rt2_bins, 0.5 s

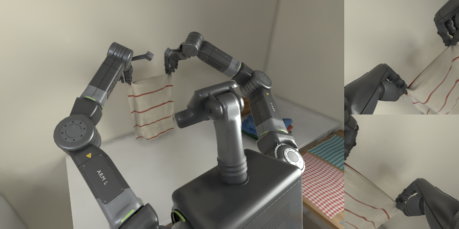R 681 -193 367, 34 0 -94, 94 1 34, 0, tips 16 41 125, 23 52 126, 7 50 126, -13 47 122, -28 49 109. L 696 9 368, 32 -11 -94, -89 30 -34, 0, tips 13 -44 124, 21 -50 126, 5 -51 126, -12 -47 122, -28 -49 109. Base. Camera -106 288 675, 73 -45 -51, -55 -84 -5

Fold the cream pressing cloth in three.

0 96 130 110 128 139 127 254 128 128 128 128 128 128 128 128 128 128 128 128 128 128 128 96 131 109 132 138 128 255 128 128 128 128 128 128 128 128 128 128 128 128 128 128 128 128 128 128
